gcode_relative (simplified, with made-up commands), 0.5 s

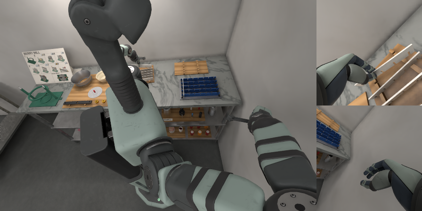R 482 -133 302, 14 8 -99, 85 49 17, 14, tips 13 26 105, 20 53 106, 5 52 106, -9 34 55. L 172 763 74, -1 0 -100, -27 -96 0, 1, tips 12 -31 104, 19 -42 105, 6 -45 105, -8 -34 53. Base. Camera 85 -301 862, 9 58 -81, 93 -34 -13

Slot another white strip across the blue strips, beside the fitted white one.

T1 G91 G1 X0.0 Y0.0 Z0.0 A0.0 B0.0 C0.0 S14.1
T2 G91 G1 X0.1 Y0.3 Z8.3 A0.0 B0.0 C0.0 S0.0
T2 M100 (thumb) 0.5 1.3 -0.1
T2 M100 (index) 0.7 -1.3 0.8
T2 M100 (middle) 0.1 1.1 0.3
